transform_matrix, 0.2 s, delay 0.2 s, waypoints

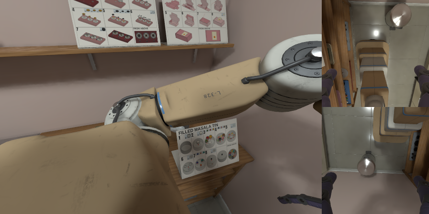R 274 -214 354, 0 0 -100, 0 100 0, 126, tips 0 -74 146, 0 74 147. L 399 9 346, -7 -5 -100, 5 -100 4, 126, tips 0 75 146, 0 -74 147. Base. Head 75 35. Camera 39 82 731, 21 79 -58, 96 -27 0
right matrix: -1.000 0.001 -0.001 0.274 0.001 1.000 0.002 -0.214 0.001 0.002 -1.000 0.354; gripper: 0.126; thumb: 0.000 -0.074 0.146; index: 0.000 0.074 0.147
left matrix: 0.997 0.047 -0.069 0.399 0.043 -0.998 -0.048 0.009 -0.071 0.045 -0.996 0.346; gripper: 0.126; thumb: 0.000 0.075 0.146; index: 0.000 -0.074 0.147
base: 0.000 0.000 0.000
head: 1.301 0.618

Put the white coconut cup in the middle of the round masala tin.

right matrix: -1.000 0.001 -0.001 0.274 0.001 1.000 0.001 -0.214 0.001 0.001 -1.000 0.354
left matrix: 0.977 0.134 -0.167 0.382 0.110 -0.984 -0.144 0.006 -0.183 0.122 -0.976 0.337
base: 0.000 0.000 -0.001
head: 1.299 0.619
